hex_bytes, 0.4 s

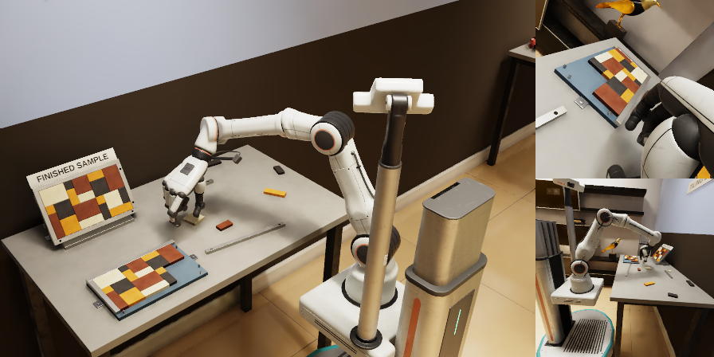R -236 1072 1521, -7 99 -8, -61 -10 -79, 38, tips 21 26 166, 21 108 167, 9 62 105, -14 57 94, -30 55 85. Base. Camera 1982, 1 52 86, 100 -2 0

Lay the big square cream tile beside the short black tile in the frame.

63B4E68BC88D810756B94800800800800800800800800800800800800800800800800800800
